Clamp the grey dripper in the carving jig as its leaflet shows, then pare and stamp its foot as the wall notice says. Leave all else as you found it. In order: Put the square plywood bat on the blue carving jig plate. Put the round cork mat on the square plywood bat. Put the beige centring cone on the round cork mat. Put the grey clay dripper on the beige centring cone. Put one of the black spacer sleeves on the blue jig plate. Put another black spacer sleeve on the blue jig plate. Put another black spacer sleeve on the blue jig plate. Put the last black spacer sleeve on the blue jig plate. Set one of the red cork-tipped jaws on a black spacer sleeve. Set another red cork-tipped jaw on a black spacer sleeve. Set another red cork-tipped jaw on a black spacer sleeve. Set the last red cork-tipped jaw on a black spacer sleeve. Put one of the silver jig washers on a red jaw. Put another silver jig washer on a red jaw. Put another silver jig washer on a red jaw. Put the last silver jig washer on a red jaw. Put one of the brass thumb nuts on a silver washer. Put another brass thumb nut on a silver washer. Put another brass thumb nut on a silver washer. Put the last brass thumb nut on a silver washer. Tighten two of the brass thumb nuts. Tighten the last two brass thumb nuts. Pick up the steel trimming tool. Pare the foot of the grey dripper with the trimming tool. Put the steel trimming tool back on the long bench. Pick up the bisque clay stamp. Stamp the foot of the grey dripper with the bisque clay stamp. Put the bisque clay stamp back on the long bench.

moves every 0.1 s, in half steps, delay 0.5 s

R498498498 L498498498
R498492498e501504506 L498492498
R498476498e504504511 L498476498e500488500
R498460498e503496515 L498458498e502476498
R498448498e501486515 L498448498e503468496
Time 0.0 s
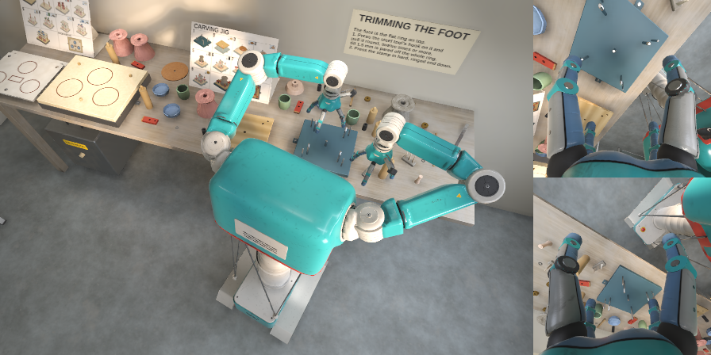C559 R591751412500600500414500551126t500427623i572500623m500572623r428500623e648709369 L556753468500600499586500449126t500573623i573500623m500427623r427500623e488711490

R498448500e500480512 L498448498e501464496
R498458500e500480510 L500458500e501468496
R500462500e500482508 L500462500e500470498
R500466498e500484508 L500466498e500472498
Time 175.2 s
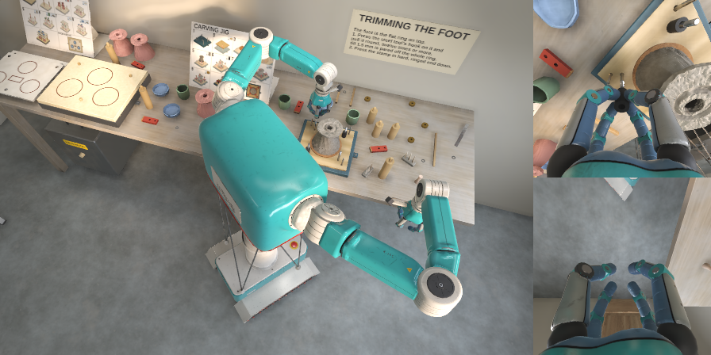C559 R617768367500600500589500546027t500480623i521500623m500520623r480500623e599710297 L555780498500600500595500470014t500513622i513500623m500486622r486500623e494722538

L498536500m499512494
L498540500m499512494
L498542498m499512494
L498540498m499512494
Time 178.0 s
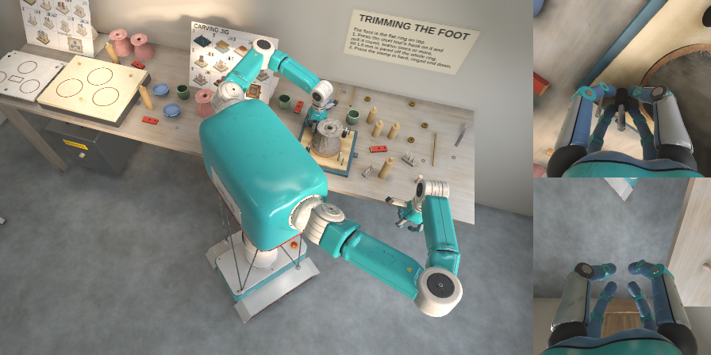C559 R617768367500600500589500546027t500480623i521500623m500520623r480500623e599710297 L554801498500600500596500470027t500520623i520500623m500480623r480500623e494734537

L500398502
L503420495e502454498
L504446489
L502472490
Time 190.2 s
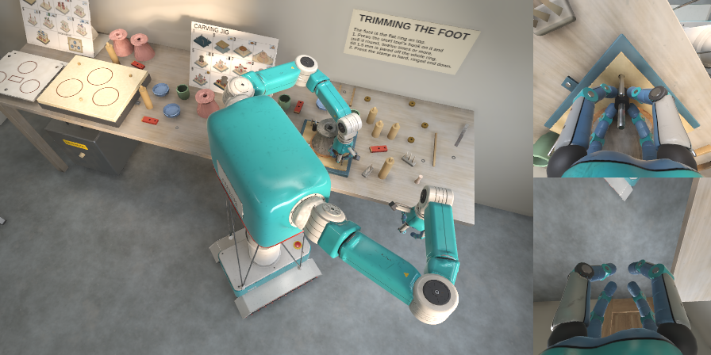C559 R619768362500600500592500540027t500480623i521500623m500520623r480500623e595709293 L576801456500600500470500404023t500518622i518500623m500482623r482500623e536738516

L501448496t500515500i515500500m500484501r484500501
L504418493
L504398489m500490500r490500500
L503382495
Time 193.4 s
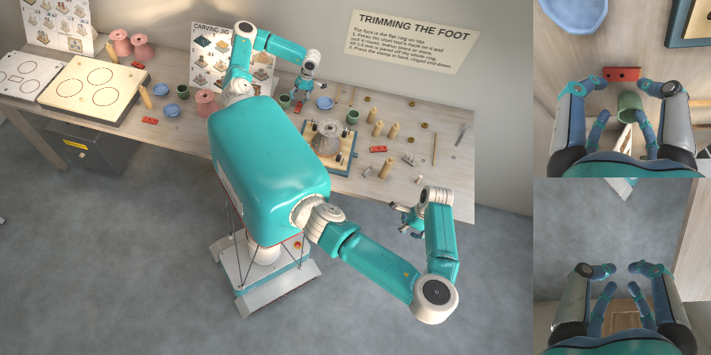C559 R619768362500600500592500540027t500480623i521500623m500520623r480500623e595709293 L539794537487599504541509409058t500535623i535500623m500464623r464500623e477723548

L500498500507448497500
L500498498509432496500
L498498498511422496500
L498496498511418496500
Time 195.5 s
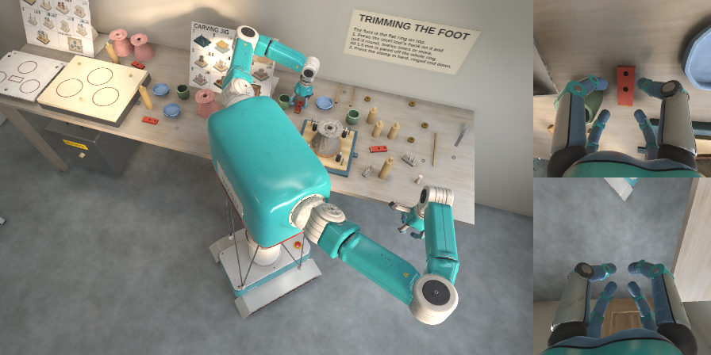C559 R619768362500600500592500540027t500480623i521500623m500520623r480500623e595710293 L539803537487599504590510542058t500535623i535500623m500464623r464500623e478728548

L498520498
L498510500
L498502500
hold
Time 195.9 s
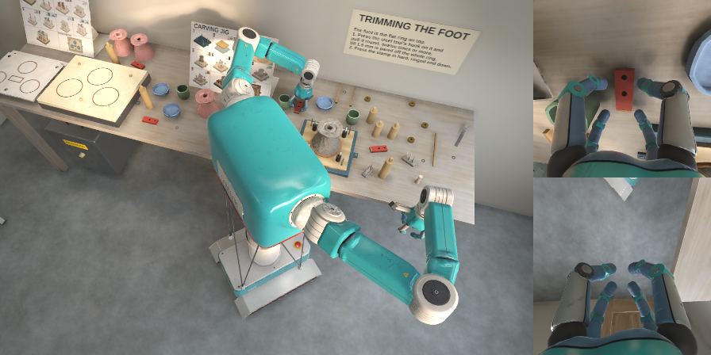C559 R619768362500600500592500540027t500480623i521500623m500520623r480500623e595709293 L539807537487599504590510541058t500535623i535500623m500464623r464500623e479730548

Lt500501500
Lt500496500i495500500m500504500r503500501
Lt500488500i488500500m500512500r511500501
Li488500500
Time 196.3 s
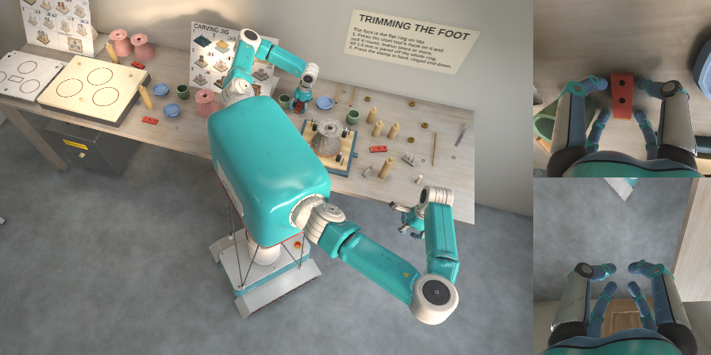C559 R619768362500600500592500540027t500480623i521500623m500520623r480500623e595709293 L540811537487599504590510542057t500535623i535500623m500464623r465500623e480731548

Lt500490500i492500500m500511500r512500500
Lt500501500i500500499m500501500r507500500
Lt500496498i494500497m500504498r505500498
Lt500490496i485500494m500512495r512500495
Lt500485494i478500492m500520492r519500492
Lt500485494i478500491m500520491r520500491
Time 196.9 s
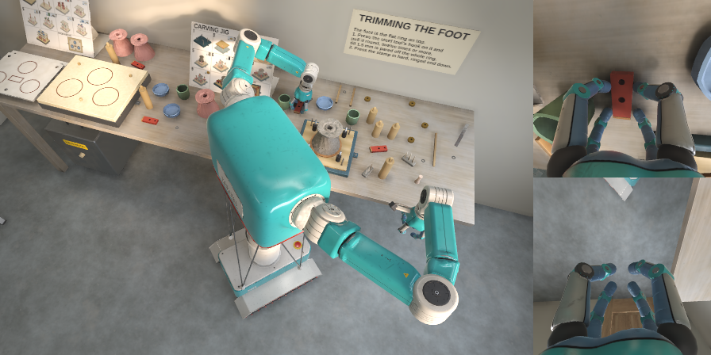C559 R619768362500600500592500540027t500480623i521500623m500520623r480500623e595709293 L540811537487599504591510541040t500526624i527500624m500473623r471500624e480731548

hold
Lm500519492r520500492
hold
hold
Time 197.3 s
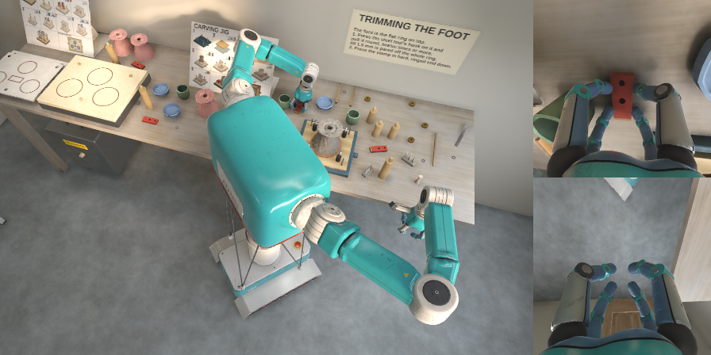C559 R619768362500600500592500540027t500480623i521500623m500520623r480500623e595709293 L540811537487599504590510541036t500525623i525500623m500475623r473500623e480732548

L496482499
L498458500
L500430500
L500408500
L500390500
L500382500
L505380495
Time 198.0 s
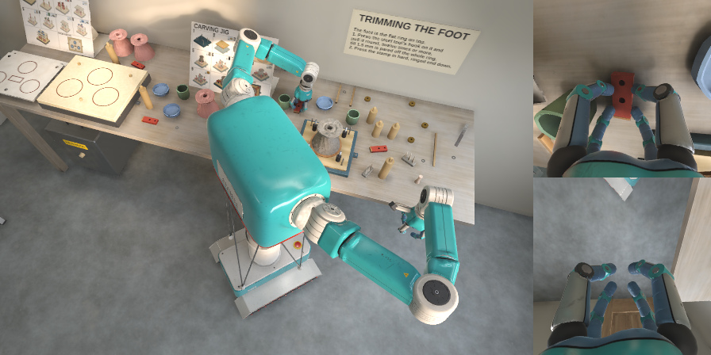C559 R619768362500600500592500540027t500480623i521500623m500520623r480500623e595709293 L539809537487599504590510541036t500525623i524500623m500476623r474500623e480731548

L513388484500506500500
L541424457500518500500
L567462430498528500500
L582488417498534500500e601512486
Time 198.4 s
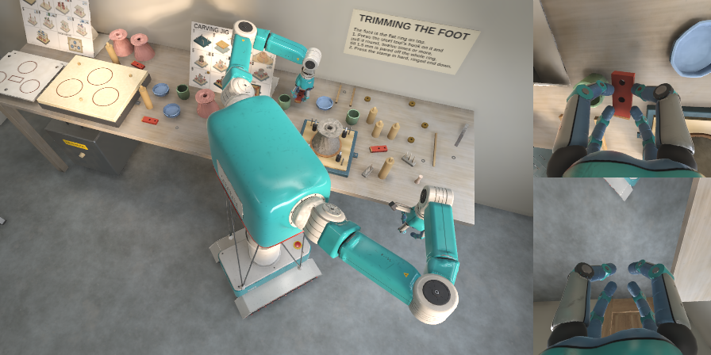C559 R619768362500600500592500540027t500480623i521500623m500520623r480500623e595709293 L539786537487599505591510541036t500525623i524500623m500475623r475500623e476720548

L584496415500536500500e604510478
L582498415500538500500
L583498413500538500500
L582498415500536500500
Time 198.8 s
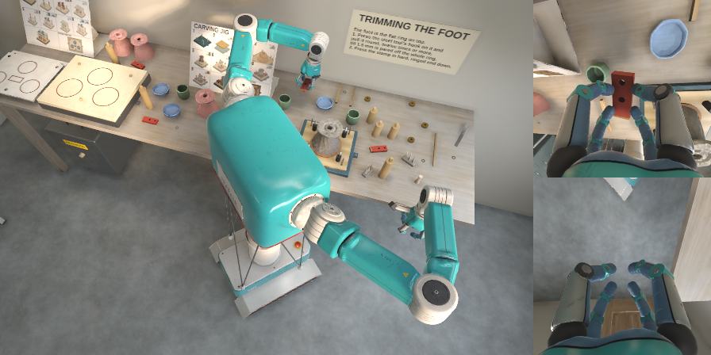C559 R619768362500600500592500540027t500480623i521500623m500520623r480500623e595709293 L545770531488599506594510533036t500525623i524500623m500475623r475500623e480715548

L581498414500536498500
L581500414500536498500
L577506420500534500500
L557532440500524500500
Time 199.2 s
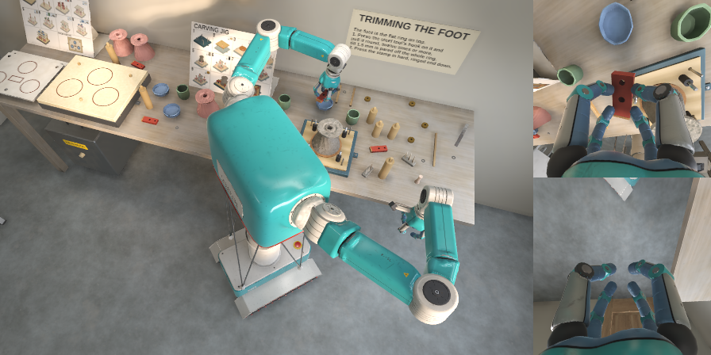C559 R619768362500600500592500540027t500480623i521500623m500520623r480500623e595709293 L564769513489599508599510506036t500525623i524500623m500475623r475500623e502717543

L531556466500514500500
L511560486
L501548496500502498500
L498526500
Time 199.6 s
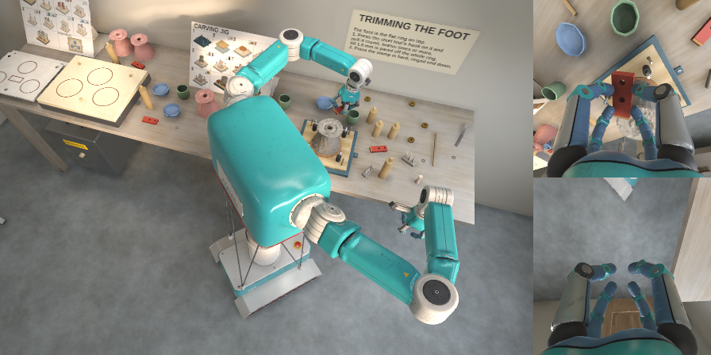C559 R619768362500600500592500540027t500480623i521500623m500520623r480500623e595709293 L581769495492599511597510480036t500525623i524500623m500475623r475500623e523719531

hold
hold
hold
L496504497507498506500
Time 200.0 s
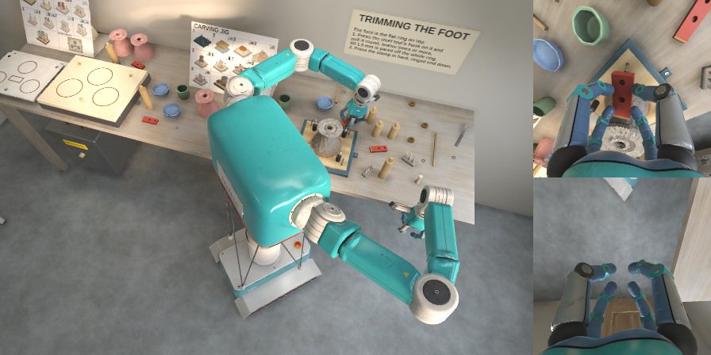C559 R619768362500600500592500540027t500480623i521500623m500520623r480500623e595709293 L588780488492599512595511471036t500525623i524500623m500475623r475500623e532725523

L495510497514496509500
L497514495514496509500
L496514497509498506500
L496514499
L498512500
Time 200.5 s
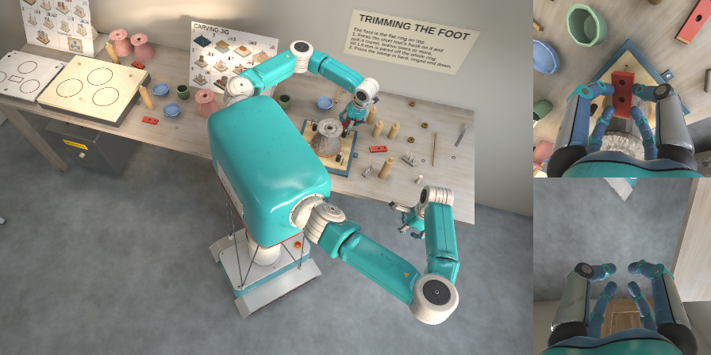C559 R619768362500600500592500540027t500480623i521500623m500520623r480500623e595709293 L588783488493599512595510471036t500525623i524500623m500475623r475500623e532727523

L498506498
hold
L498506500
hold
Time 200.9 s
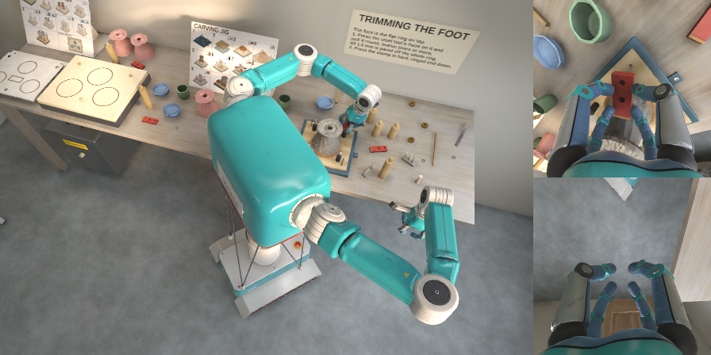C559 R619768362500600500592500540027t500480623i521500623m500520623r480500623e595709293 L587786488487597521595519474036t500525623i524500623m500475623r475500623e535728519

hold
L498504500
L498502500
L500500502
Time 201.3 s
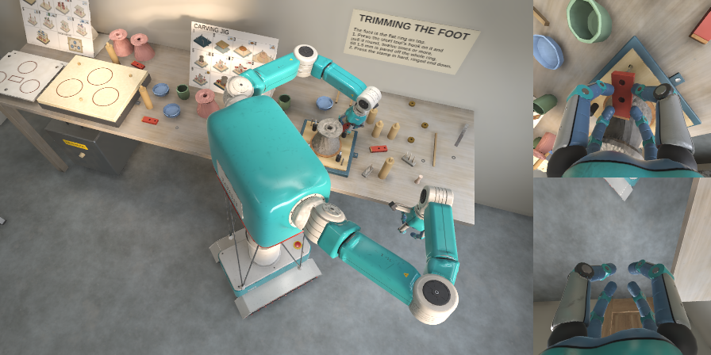C559 R619768362500600500592500540027t500480623i521500623m500520623r480500623e595709293 L587787488487597521595519474036t500525623i524500623m500475623r475500623e536728519

L499500504500498500500
L497500504500496500500
L496500501
L494500499500502500500
L495500497500506500500
L497500495
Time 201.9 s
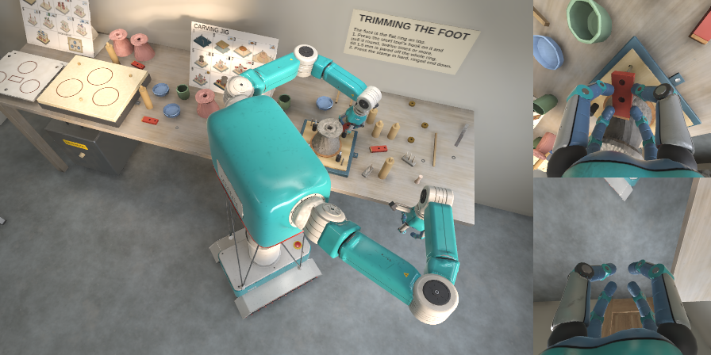C559 R619768362500600500592500540027t500480623i521500623m500520623r480500623e595709293 L587787488486597521595519475036t500525623i524500623m500475623r475500623e536728519

L501500496500498500500
L503498496500494500500
L502496498
L504496499498502498500
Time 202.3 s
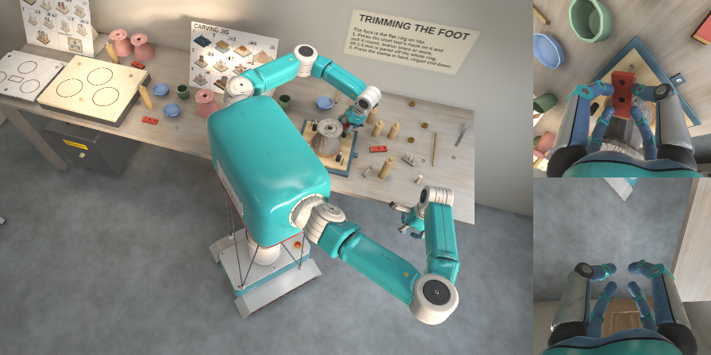C559 R619768362500600500592500540027t500480623i521500623m500520623r480500623e595709293 L587787488486597521595519475036t500525623i524500623m500475623r475500623e535728519

L504496501498506498500
L504496503
L504496503500500498500
L502498502
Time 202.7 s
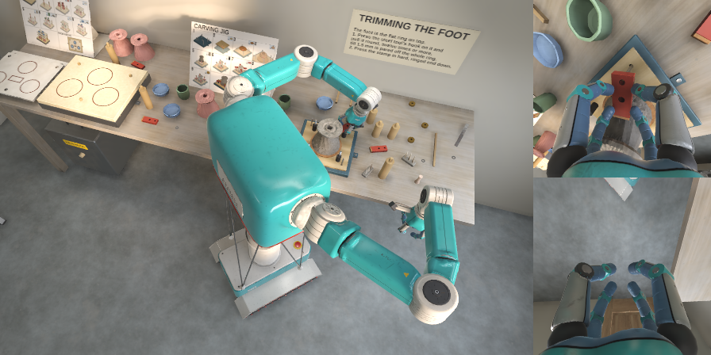C559 R619768362500600500592500540027t500480623i521500623m500520623r480500623e595709293 L587787487486597521595519476036t500525623i524500623m500475623r475500623e536728519

L502500500500498498500
hold
L502500500
hold
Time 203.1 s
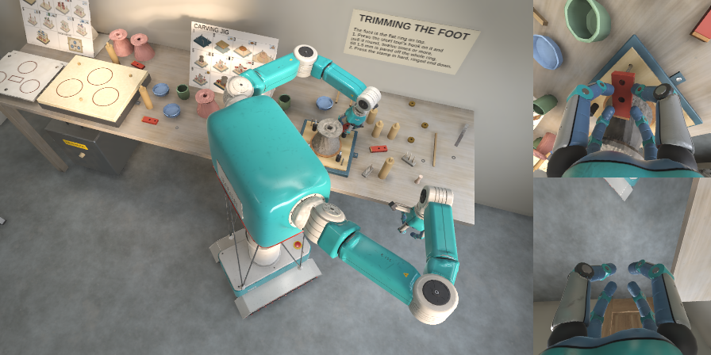C559 R619768362500600500592500540027t500480623i521500623m500520623r480500623e595709293 L587787488486597521595519473036t500525623i524500623m500475623r475500623e535728519

hold
hold
L500516500
L500530500
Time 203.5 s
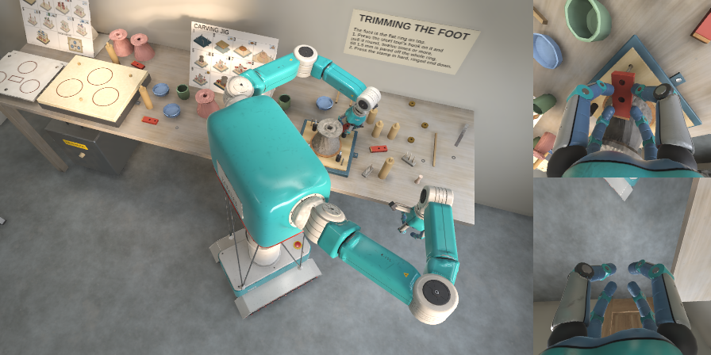C559 R619768362500600500592500540027t500480623i521500623m500520623r480500623e595709293 L587788488486597521595519475036t500525623i524500623m500475623r475500623e535728519

L500532500
L502522500
L500516500
hold
hold
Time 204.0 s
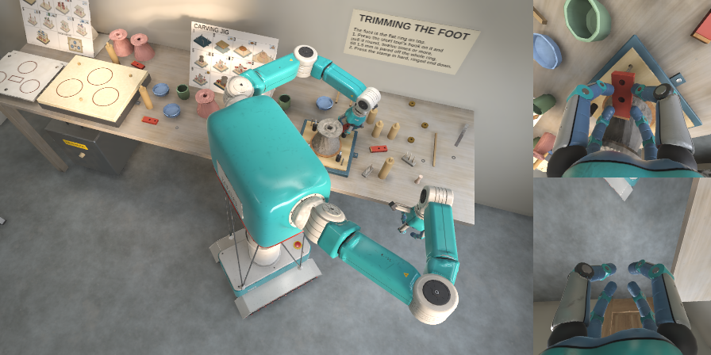C559 R619768362500600500592500540027t500480623i521500623m500520623r480500623e595709293 L587789488487597521595519475036t500525623i524500623m500475623r475500623e535729519

L502508500
L502502500
L502500502
hold
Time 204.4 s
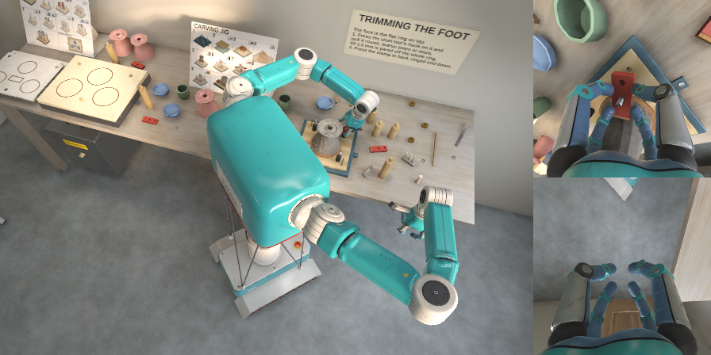C559 R618768361500600500592500540027t500480623i521500623m500520623r480500623e595709293 L587792488487597521595518475036t500525623i524500623m500475623r475500622e535731518

L502500502500498500500
L500500502500496500500
L500500502500502498500
L498500500500508498500
L498500500500504500500
L500502498500498500500
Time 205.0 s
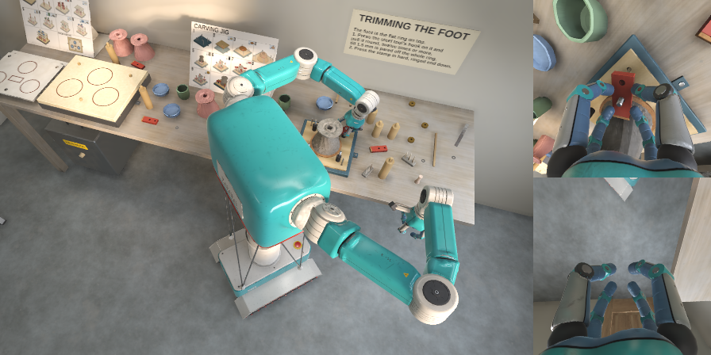C559 R619768362500600500592500540027t500480623i521500623m500520623r480500623e595709293 L587792488486597521595519475036t500525623i524500623m500475623r475500622e535731518

L502500498500494500500
hold
L502500500500502500500
L502500500500506498500
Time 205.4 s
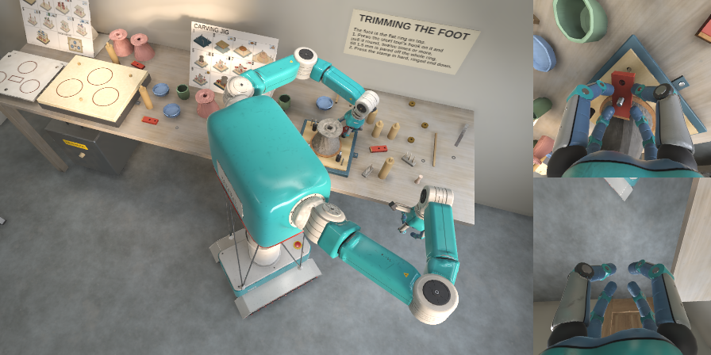C559 R619768362500600500592500540027t500480623i521500623m500520623r480500623e595709293 L587792488487597521595518474036t500525623i524500623m500475623r475500622e535731519

hold
L502502502500498500500
hold
L502504500
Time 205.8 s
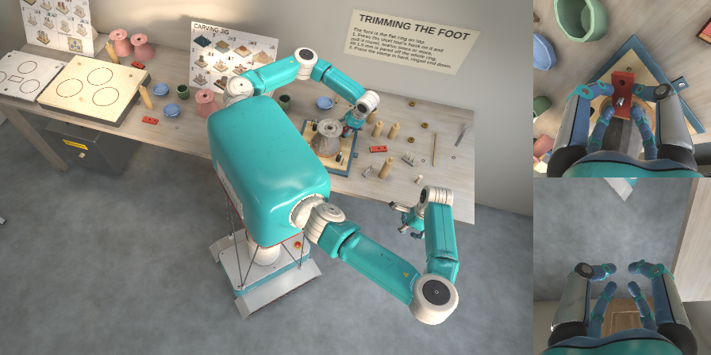C559 R619768362500600500592500540027t500480623i521500623m500520623r480500623e595709293 L587792488486597521595519476036t500525623i524500623m500475623r475500622e536731518

L500508500
L500510500
L500512500
L500514500
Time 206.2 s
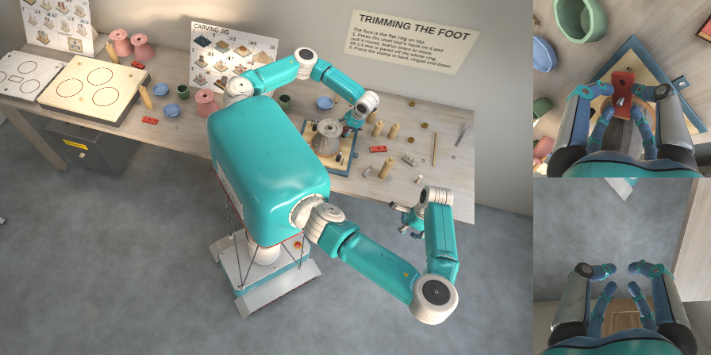C559 R619768362500600500592500540027t500480623i521500623m500520623r480500623e595709293 L587792488486597521595519475036t500525623i524500623m500475623r475500622e536731518

L500516500
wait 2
L502506500t500488495i483500492m500518492r516500493
L502500500t500496498i493500497m500508496r507500497
L502498500498500498500t500504500i504500500m500497499r497500500
Lt500507501i508500501m500493500r493500501
Lt500508500i509500500m500492500r492500501
Lt500506500
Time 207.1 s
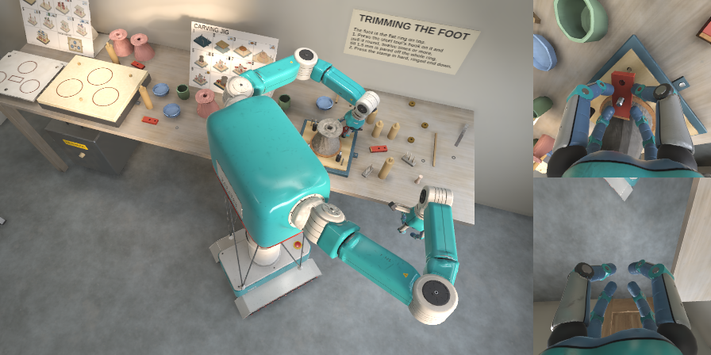C559 R619768361500600500592500540027t500480623i521500623m500520623r480500623e595709293 L587792488486597522595519475036t500525623i524500623m500475623r475500622e536731518

Lt500502500i503500500m500497500r497500500
hold
L498494500m500501500
L500478502
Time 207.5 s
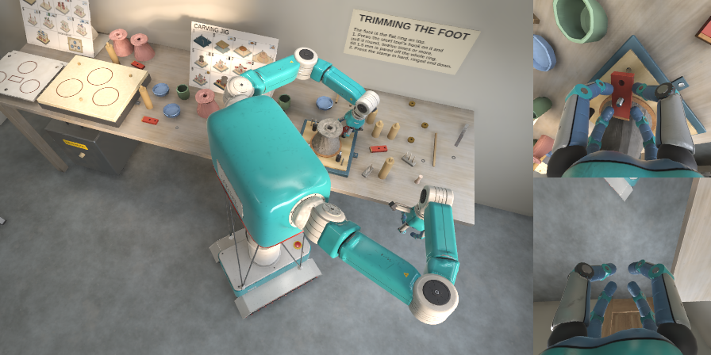C559 R619768362500600500592500540027t500480623i521500623m500520623r480500623e595709293 L587793488487597521595519475044t500529623i528500623m500471623r472500623e536731518

L502456502
L505430503
L509414504498500500500
L502412502487500491500
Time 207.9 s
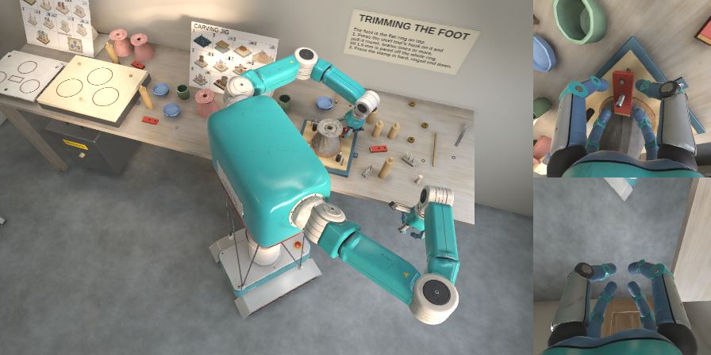C559 R619768362500600500592500540027t500480623i521500623m500520623r480500623e595709293 L587792488487597521595518475052t500533623i533500623m500467623r467500623e535731518

L492424498475500483500
L488450500471500482500
L490476498476500485500
L495492497486500491500
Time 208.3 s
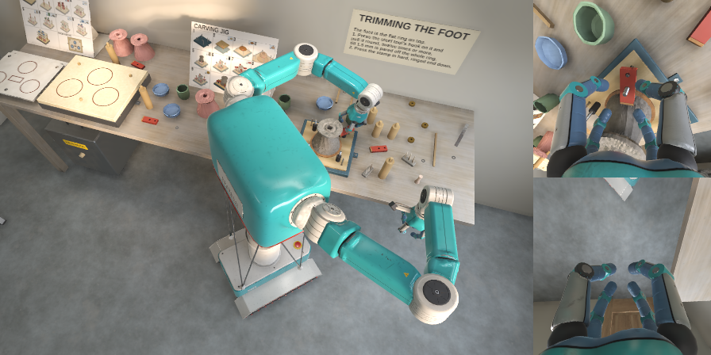C559 R619768362500600500592500540027t500480623i521500623m500520623r480500623e595709293 L589779488487597520595518475051t500533623i533500623m500468623r467500623e536724519

hold
hold
hold
hold
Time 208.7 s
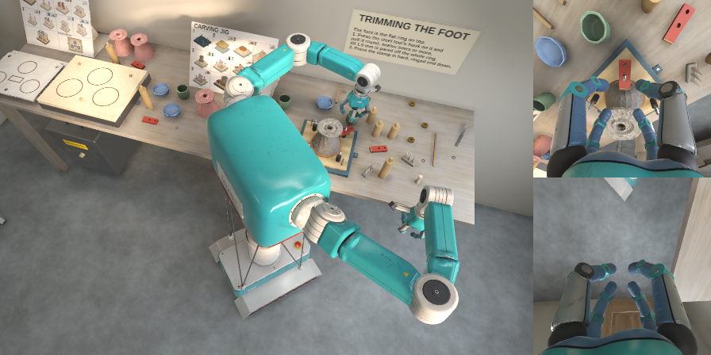C559 R619768362500600500592500540027t500480623i521500623m500520623r480500623e595709293 L587769488499600503596502473051t500533623i533500623m500468623r467500623e528721527

B499500501
B494500508
L498496500 B484500522
B473499539
R494494499 L492494498 B464500553
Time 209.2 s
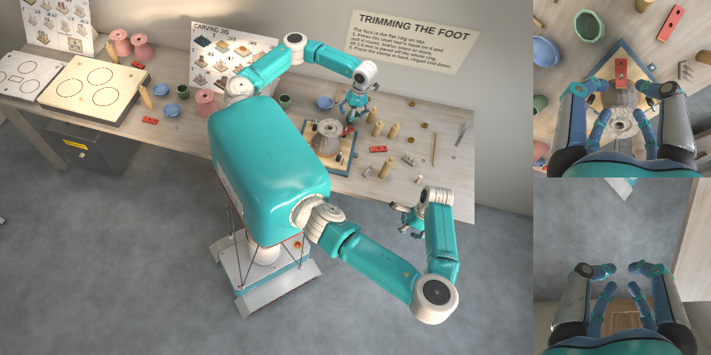C559 R619768362500600500592500540027t500480623i521500623m500520623r480500623e595709293 L587768488500600500596500473051t500533623i533500623m500468623r467500623e527721528

B457500564
L498498500 B452501576
R500498502 B450502583
L498496500 B451503587
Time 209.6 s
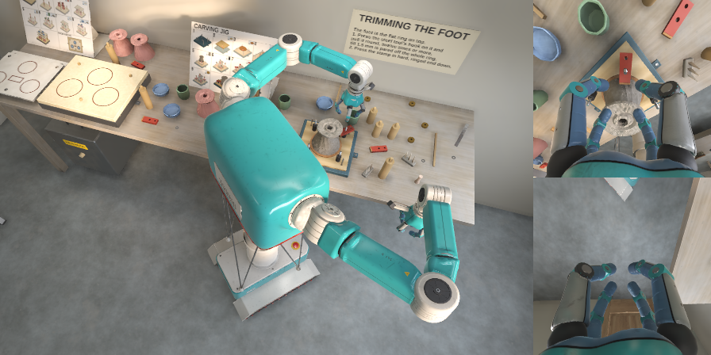C559 R616768364500600500589500545027t500480623i521500623m500520623r480500623e596709295 L577769489500600500598500478051t500533623i533500623m500468623r467500623e515721526

B455503589
R500500502 B461504584
B469506573
R502500498 B478507558
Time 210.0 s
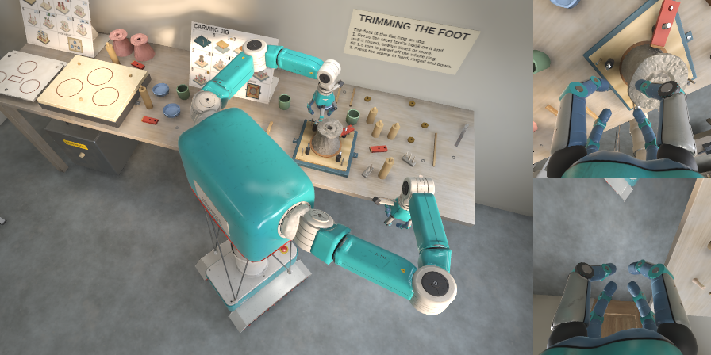C559 R606768370500600500583500556027t500480623i521500623m500520623r480500623e596709298 L551768488500600500600500491051t500533623i533500623m500468623r467500623e489721519

B488508542
L502500502
R502498500 L504500501
R501498494 L505498495
